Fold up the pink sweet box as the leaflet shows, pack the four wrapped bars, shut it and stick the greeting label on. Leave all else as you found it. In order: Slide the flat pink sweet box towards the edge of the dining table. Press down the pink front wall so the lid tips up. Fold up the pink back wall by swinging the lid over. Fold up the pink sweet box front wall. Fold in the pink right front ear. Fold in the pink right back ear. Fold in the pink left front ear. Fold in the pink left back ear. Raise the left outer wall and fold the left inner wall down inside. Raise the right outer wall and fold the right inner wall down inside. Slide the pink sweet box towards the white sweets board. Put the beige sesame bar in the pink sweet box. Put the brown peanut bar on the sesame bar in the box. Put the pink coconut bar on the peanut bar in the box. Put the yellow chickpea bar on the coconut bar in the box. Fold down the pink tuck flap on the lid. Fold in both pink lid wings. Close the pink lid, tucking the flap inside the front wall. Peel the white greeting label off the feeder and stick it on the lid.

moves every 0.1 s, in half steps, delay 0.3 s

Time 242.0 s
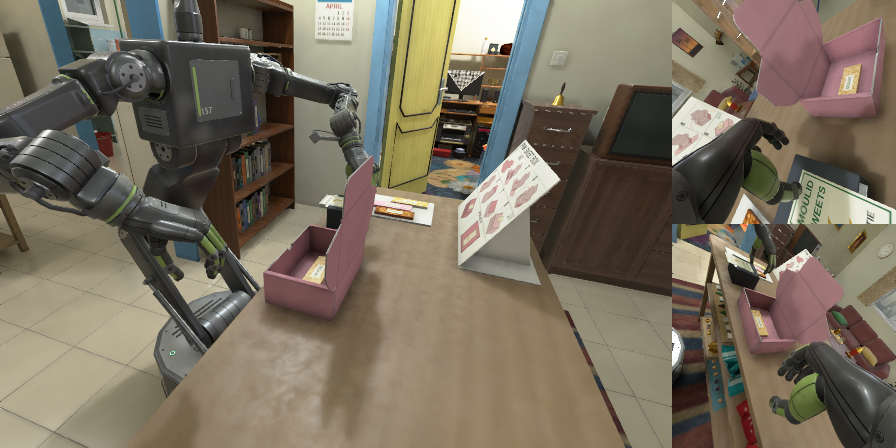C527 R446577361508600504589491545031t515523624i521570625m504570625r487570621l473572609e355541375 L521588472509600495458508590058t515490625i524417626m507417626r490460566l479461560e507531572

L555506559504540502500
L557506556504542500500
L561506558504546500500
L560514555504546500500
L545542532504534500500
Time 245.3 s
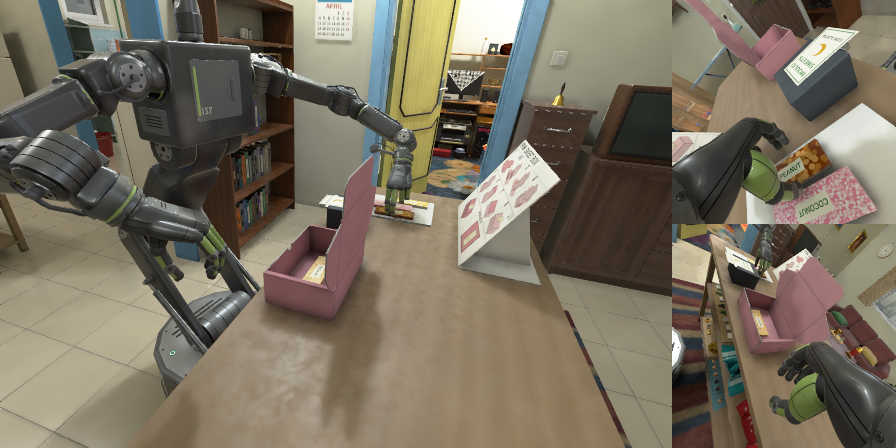C527 R446577361508600504589491545031t515523624i521570625m504570625r487570621l473572609e355541375 L551607500505600499531500595057t515489625i524417626m507417626r490460566l479461560e508534570

L504516502
L504516502
L502516501
L502516501t499500500
L502504501
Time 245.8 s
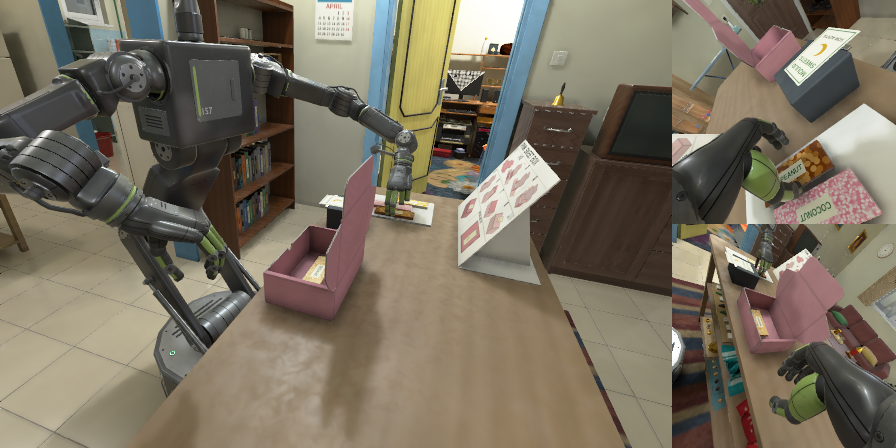C527 R446577361508600504589491545031t515523624i521570625m504570625r487570621l473572609e355541375 L550608499505600498532500595057t515489625i524417626m507417626r490460566l479461560e508535568

L502502501
hold
Lt500499500
hold
hold
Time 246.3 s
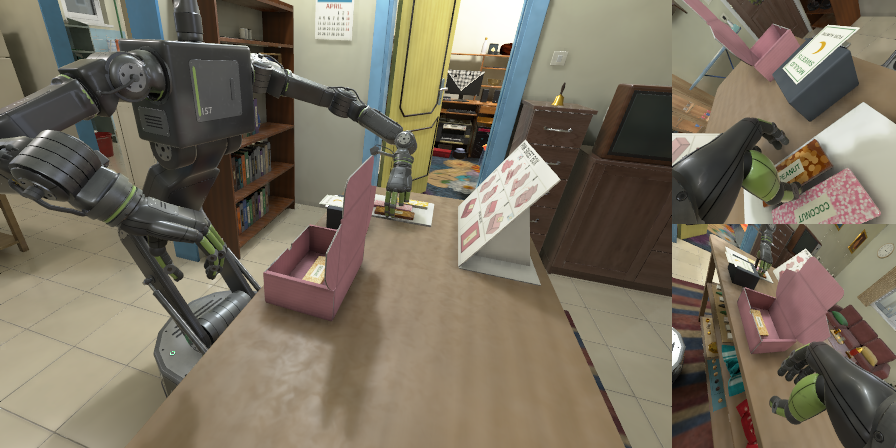C527 R446577361508600504589491545031t515523624i521570625m504570625r487570621l473572609e355541375 L550608499505600498532500595058t515490624i524417626m507417626r490460566l479461560e508536568

hold
L504500502
L504494502
L503492499
L503492499
L504496504
L505502507
L504508509
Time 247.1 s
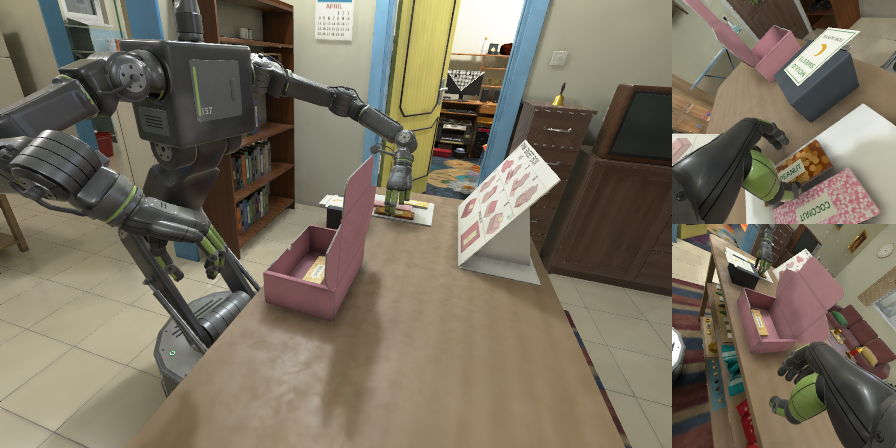C527 R446577361508600504589491545031t515523624i521570625m504570625r487570621l473572609e355541375 L550607499504600498532500595057t515489625i524417626m507417626r490460566l479461560e508535569

L504512506
L504514502
L503516499
L503516499
L502504501
